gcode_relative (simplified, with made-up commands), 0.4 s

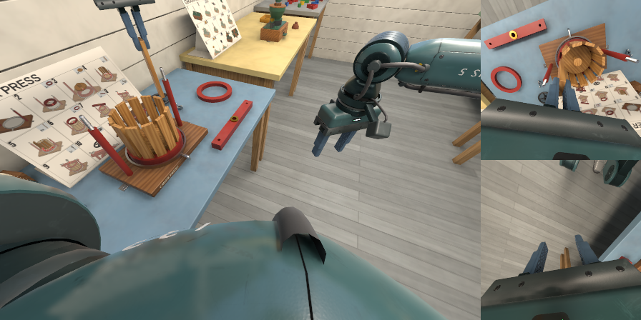R 448 -120 899, 0 0 -100, -49 87 0, 54. L 524 376 1066, 1 0 -100, -77 64 -1, 9. Base. Head 14 51. Camera 103 18 1220, 61 16 -77, 25 -97 0

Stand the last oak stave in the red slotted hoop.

T2 G91 G1 X2.9 Y-3.4 Z-72.0 A0.1 B0.2 C-0.4 S0.0
